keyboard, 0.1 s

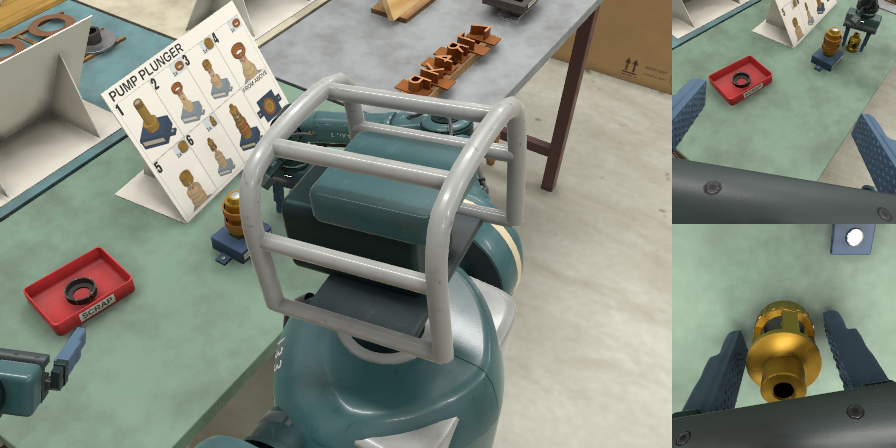R -95 1007 1112, -1 100 -1, -92 0 38, 58. L -358 652 521, 0 41 91, 99 15 -7, 110. Base. Camera 1027, -1 69 73, 100 1 0

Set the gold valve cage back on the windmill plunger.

R> a1 f1 x40
